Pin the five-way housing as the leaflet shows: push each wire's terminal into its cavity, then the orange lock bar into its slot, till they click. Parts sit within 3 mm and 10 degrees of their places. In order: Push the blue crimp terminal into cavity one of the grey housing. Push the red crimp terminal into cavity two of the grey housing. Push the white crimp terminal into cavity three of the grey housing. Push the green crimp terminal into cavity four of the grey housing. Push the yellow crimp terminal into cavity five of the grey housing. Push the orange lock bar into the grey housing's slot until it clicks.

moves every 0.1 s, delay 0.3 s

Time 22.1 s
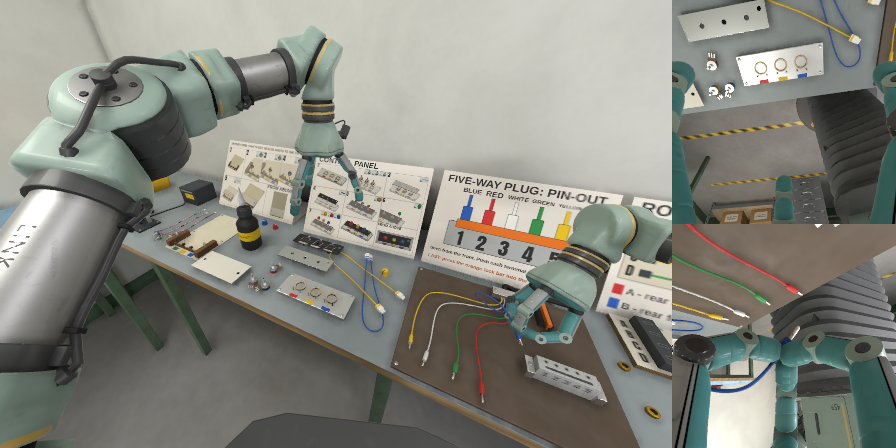C532 R591604315444577469501463407002t500489633i505503631m492507633e641548266 L497558368500600500600500491142t500582647i571459647m429459647e451514316

R533517494520469526500
R523520496520470525500
R512521497517474522500
R505518499514479517500
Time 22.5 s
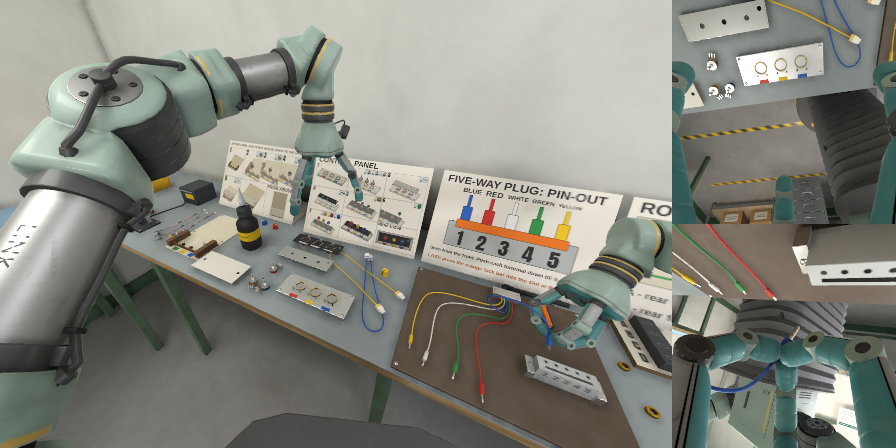C532 R605606313435567463540489409002t500489633i505503631m492507633e642552264 L497558368500600500600500491142t500582647i571459647m429459647e450514316

R501511499509486511500
Rm503495497
Rt500503498
hold
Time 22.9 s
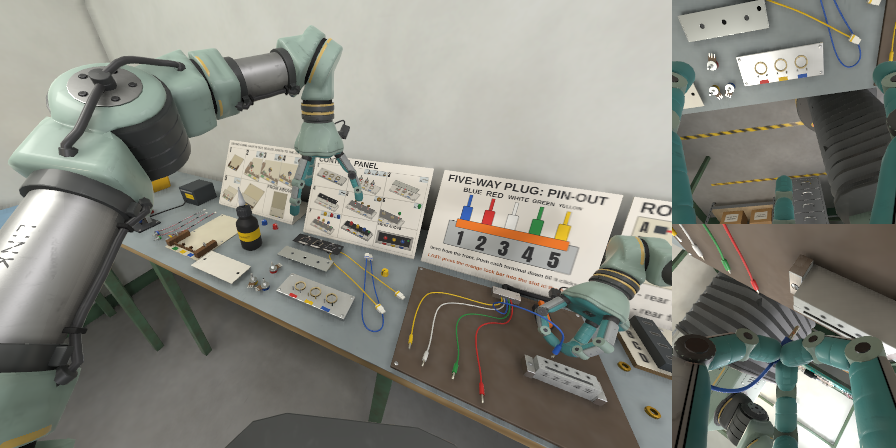C532 R610613312432558456563516424002t500489633i505503631m492507633e640556270 L497558368500600500600500491142t500582647i571459647m429459647e450514316

Ri499500500
hold
hold
hold
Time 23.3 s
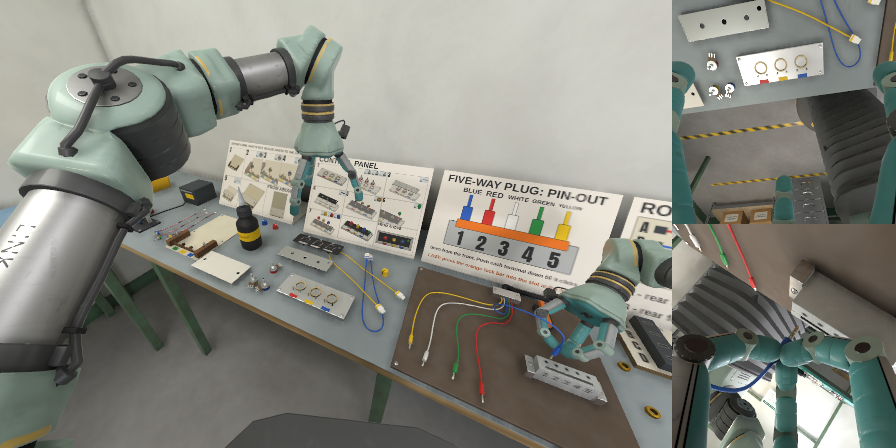C532 R610614312432557455566521427002t500489633i505502631m492507633e639557272 L497558368500600500600500491142t500582647i571459647m429459647e450514316

R497501498504500498500
R496503497507500496500
R496504497507500496500
R497505497
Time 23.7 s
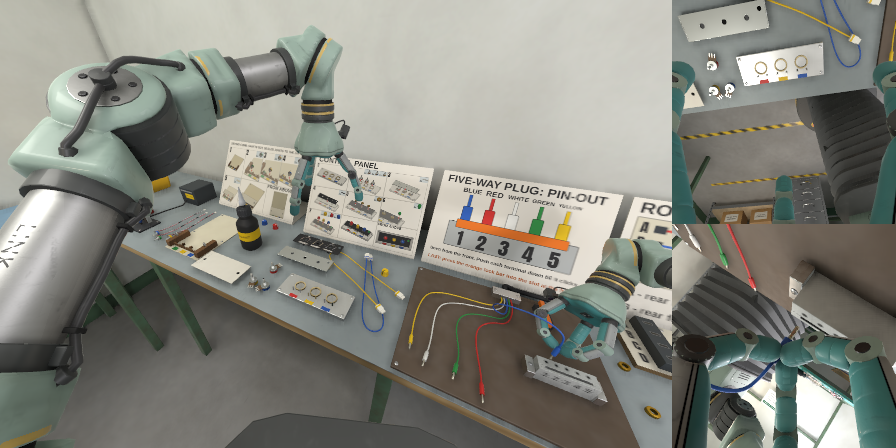C532 R610614312432557455566520427002t500489633i505503631m492507633e639557272 L497558368500600500600500491142t500582647i571459647m429459647e450514316

R498505499
R499506499
R499506499
R499506499
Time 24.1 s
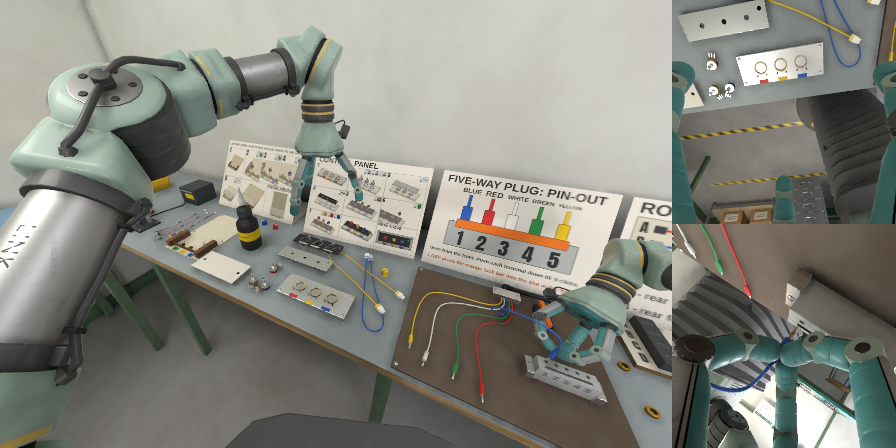C532 R609616312434563458567523429002t500489633i505503631m492507633e640557269 L497558368500600500600500491142t500582647i571459647m429459647e450514316

R499507499
R499508499
R498508499
R498507499
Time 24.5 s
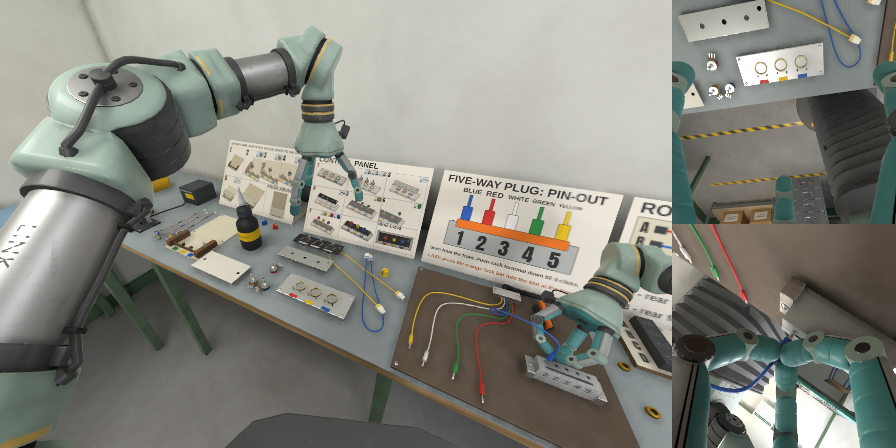C532 R609618311434563458567523429002t500489633i505503631m492507633e640558269 L497558368500600500600500491142t500582647i571459647m429459647e450514316

hold
Rt500504497i499499499m504496497
R498497498
R498494498t500505497i499499500m505496496
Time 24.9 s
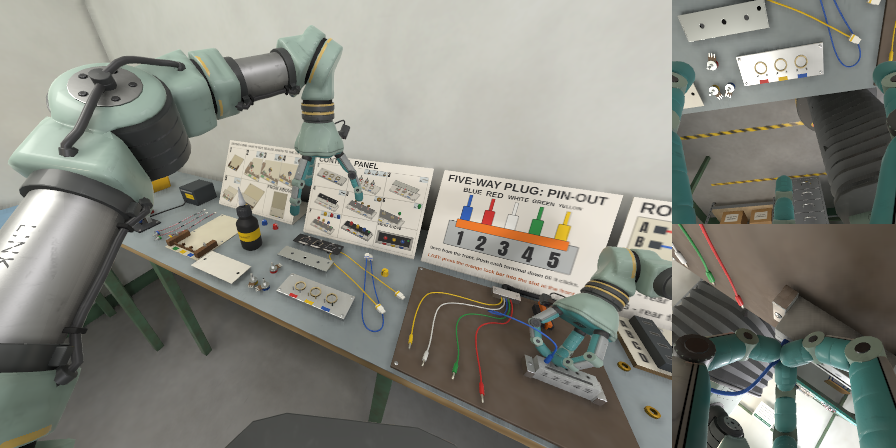C532 R609621312434563459566523429002t500489633i504502630m491507633e640560270 L497558368500600500600500491142t500582647i571459647m429459647e450514316

R498493498
Rt500504498i499500500m503496497
Rm503496497
Rt500504497i497499498m504495497
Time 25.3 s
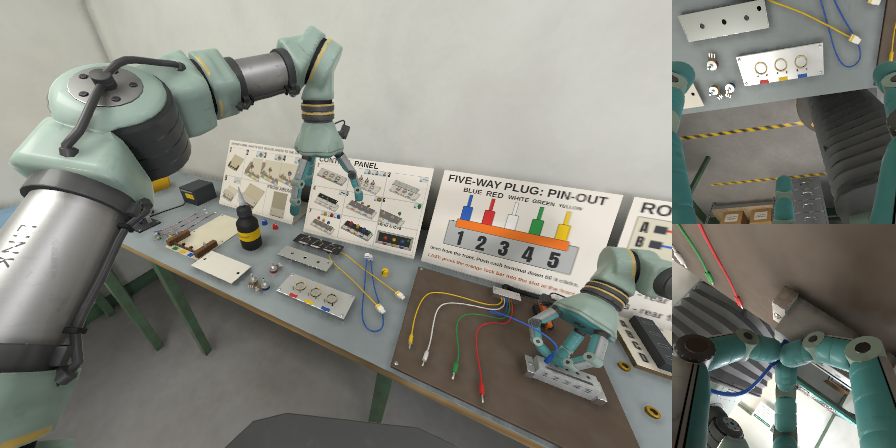C532 R609621312434563458567523429002t500489633i505502631m492507633e640560269 L497558368500600500600500491142t500582647i571459647m429459647e450514316

L498499498
Ri496498498
Rt500502498i498499499m502498498
R498498499t500501500i500500501m499500500
R499499499t500498500i502501500m498501500
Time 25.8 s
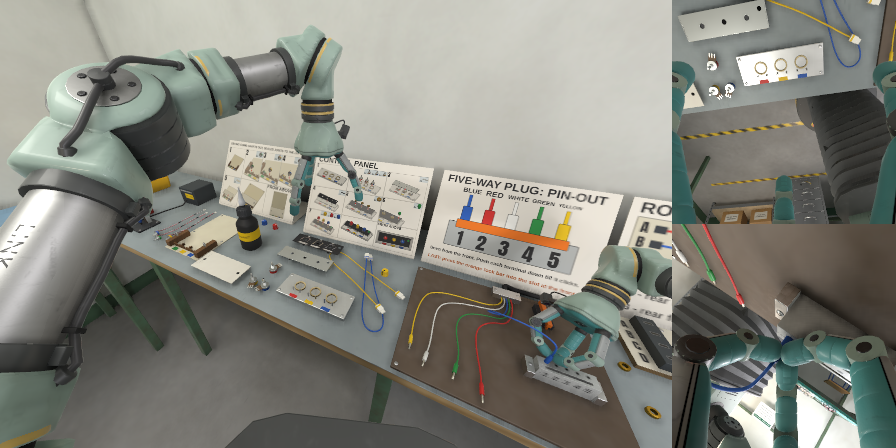C532 R609620311434563458567523429002t500489633i506503631m492507633e640559269 L497558368500600500600500491142t500582647i571459647m429459647e450514316

R499499499t500497500i503502500m497502500
R500498499501500499500t500495500i504502500m496502500
R502496501502500497500t500493500i508505501m493503500
R505493503504500495500m495501500
R507489504505500492500
R507486504504503490500t500500499i503502500m498499499e501485497
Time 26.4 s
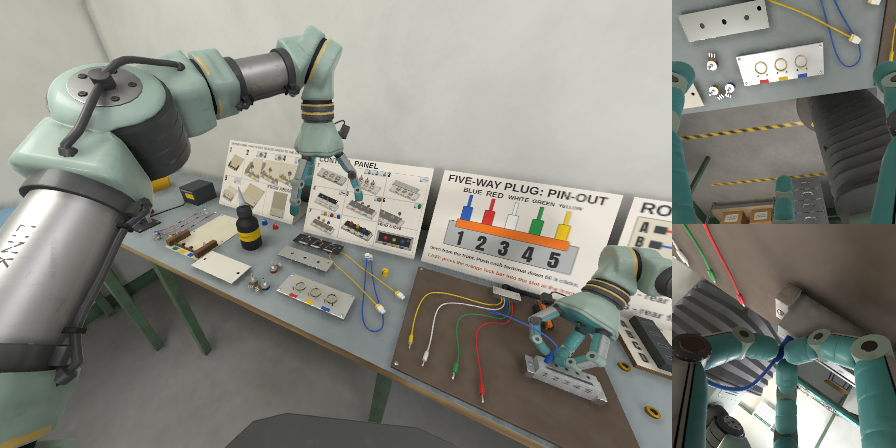C532 R609620312434563459567523429010t500485633i509505631m489509633e640559269 L497558368500600500600500491142t500582647i571459647m429459647e450514316

R504484502499508489500i502501500e502487494
R501480500493515487500e502485493
R498474498488523483500e504486490
R492468496484529480500
